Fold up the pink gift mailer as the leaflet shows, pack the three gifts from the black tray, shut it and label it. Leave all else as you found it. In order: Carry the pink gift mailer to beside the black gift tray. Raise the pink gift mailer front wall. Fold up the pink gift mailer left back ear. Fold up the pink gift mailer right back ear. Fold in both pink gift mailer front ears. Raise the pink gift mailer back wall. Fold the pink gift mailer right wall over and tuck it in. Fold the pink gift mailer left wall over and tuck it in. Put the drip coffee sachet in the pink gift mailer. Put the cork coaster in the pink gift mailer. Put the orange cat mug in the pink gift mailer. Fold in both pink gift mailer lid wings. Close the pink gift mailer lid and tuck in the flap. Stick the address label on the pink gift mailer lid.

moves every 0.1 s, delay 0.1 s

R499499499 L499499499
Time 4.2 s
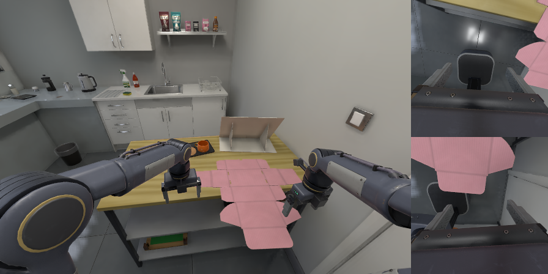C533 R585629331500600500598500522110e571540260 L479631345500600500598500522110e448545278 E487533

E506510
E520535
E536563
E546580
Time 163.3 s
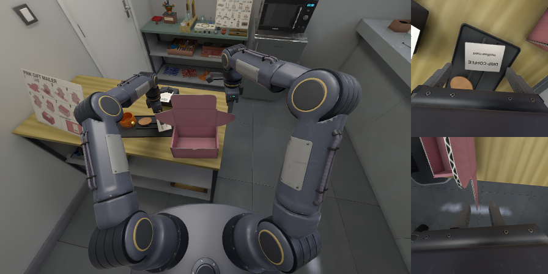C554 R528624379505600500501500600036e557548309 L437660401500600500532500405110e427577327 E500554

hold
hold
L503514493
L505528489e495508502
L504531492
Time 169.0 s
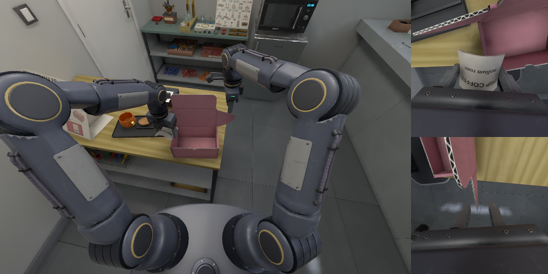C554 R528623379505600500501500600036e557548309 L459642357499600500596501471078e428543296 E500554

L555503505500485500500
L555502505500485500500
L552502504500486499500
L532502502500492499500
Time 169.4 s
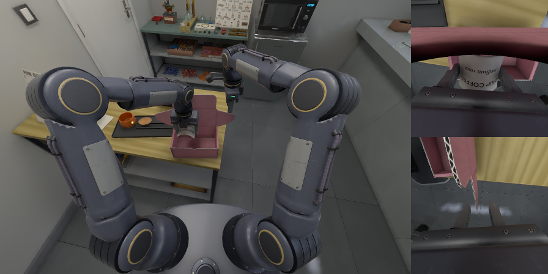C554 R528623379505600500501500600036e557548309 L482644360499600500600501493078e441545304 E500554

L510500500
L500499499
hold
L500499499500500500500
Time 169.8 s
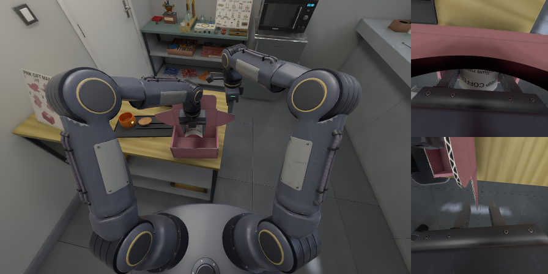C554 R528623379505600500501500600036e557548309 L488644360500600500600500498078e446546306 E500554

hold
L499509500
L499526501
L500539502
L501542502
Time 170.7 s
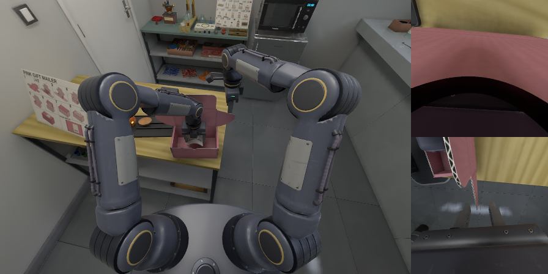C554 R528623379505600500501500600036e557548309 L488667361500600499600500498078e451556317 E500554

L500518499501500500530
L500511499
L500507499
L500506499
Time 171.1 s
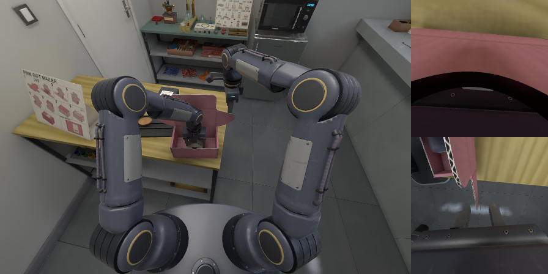C554 R528623379505600500501500600036e557548309 L488674361500600500600500498085e453559320 E500554

L500504499
L500503499
L500502499
hold
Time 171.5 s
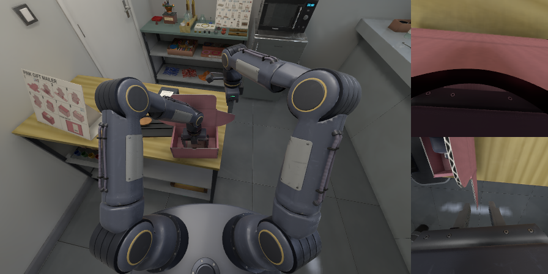C554 R528623379505600500501500600036e557548309 L488677361500600500600500498108e454560320 E500554

L499488499
L499468498
L500453498
L501449498
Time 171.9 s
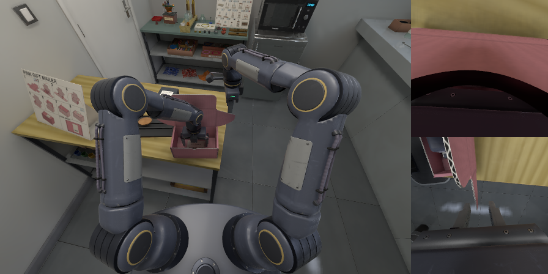C554 R528623379505600500501500600036e557548309 L488668361500600500600500498108e451554315 E500554

L499451498e487483482
L498453498
L489460497500500500497
L476473495499502500500
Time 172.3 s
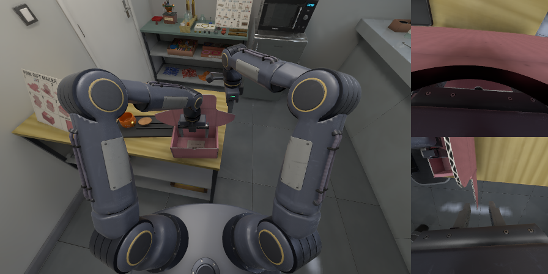C554 R528623379505600500501500600036e557548309 L487649361500600500600500498108e447548308 E500554

L461484495499505500500
L452494494500506500500
L448499493500506500500
L446500493500506500497
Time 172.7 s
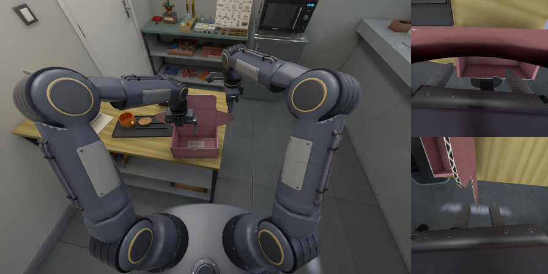C554 R528623379505600500501500600036e557548309 L473641359500600500600500492105e437544301 E500554

L446500495500507501500
L446500497500507501497
L448501502500508500500
L449503510500511500497
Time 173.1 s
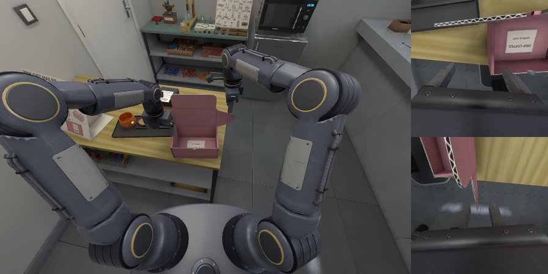C554 R528623379505600500501500600036e557548309 L446642357500600500598500480099e424543293 E500554

L450505517500513501500
L451506519500513501500
L453506522500513500500
L459507526501512500500
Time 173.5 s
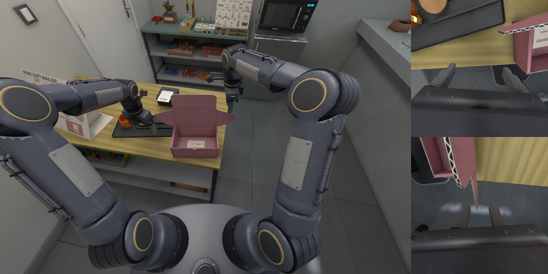C554 R528623379505600500501500600036e557548309 L427644364500600500594500465096e419546296 E500554

L470510532501510500500
L481514541500507501497
L490516547500505501500
L494517549501505501500
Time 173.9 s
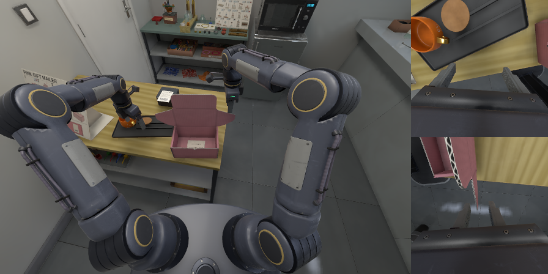C554 R528623379505600500501500600036e557548309 L413649381500600499587500450096e415561311 E500554

L495516548501505500500
L496514544501504500500
L497512539501503501500
L499507523501502501500
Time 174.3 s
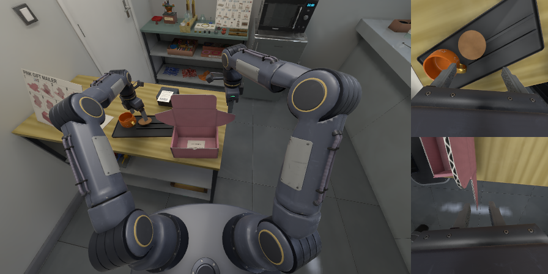C554 R528623379505600500501500600036e557548309 L410656398500600499584499445093e418576323 E500554

L500502508
hold
hold
hold
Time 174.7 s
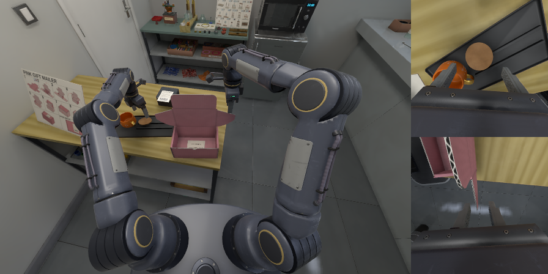C554 R528623379505600500501500600036e557548309 L409658405500600500583500444093e421585328 E500554

hold
L501498498
hold
hold
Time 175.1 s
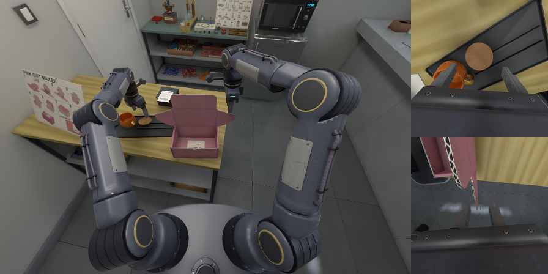C554 R528623379505600500501500600036e557548309 L409658405500600500583501444093e421585328 E500554

hold
L500515499
L500531500
L500537500
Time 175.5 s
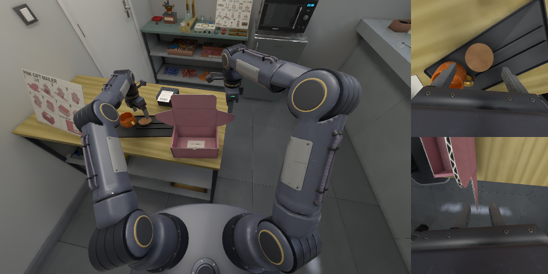C554 R528623379505600500501500600036e557548309 L409662405500600500583500444093e420586328 E500554

L500532499
L500527498
L500521499
L501512499
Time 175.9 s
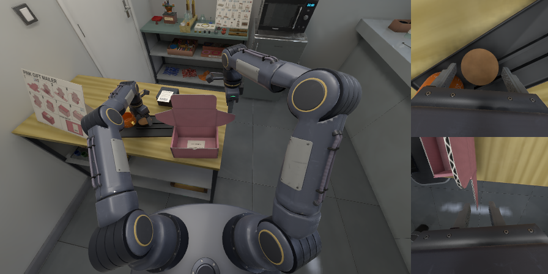C554 R528623379505600500501500600036e557548309 L409677405500600500583500444093e420594331 E500554

hold
hold
hold
L501498499500500500497
hold
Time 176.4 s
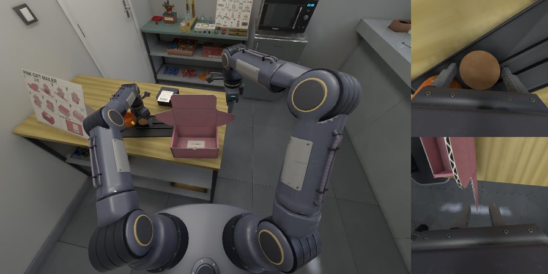C554 R528623379505600500501500600036e557548309 L409678405500600500583500444093e420595331 E500554

hold
hold
L500499498500500500497
hold
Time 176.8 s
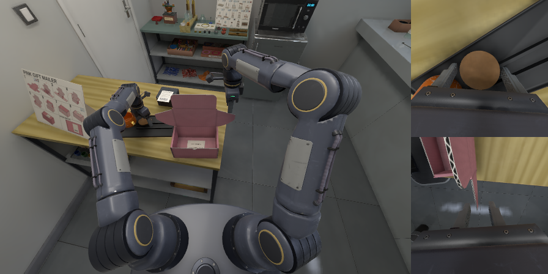C554 R528623379505600500501500600036e557548309 L409678405500600500583500444087e420595331 E500554

L500499499500500500497
L501499499
L501499499500500500497
hold
